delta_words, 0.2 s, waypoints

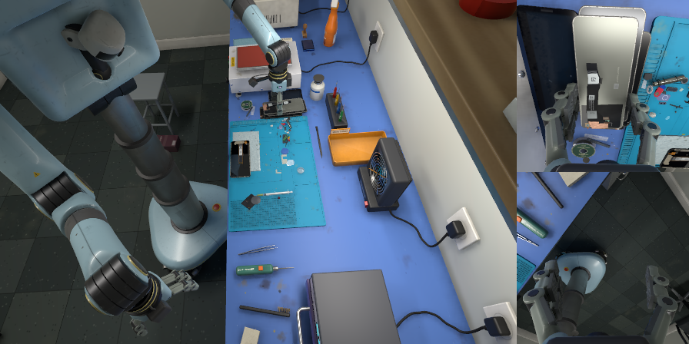R -236 667 88, 0 100 0, -68 0 -74, 104. L 25 835 826, 0 100 -3, 9 -3 -100, 66. Camera 853, -5 85 53, 100 6 0

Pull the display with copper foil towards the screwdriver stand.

R right 4 down 2 away 6 tipaway 1 close 7 L left 1 up 5 near 2 tipaway 0 close 6
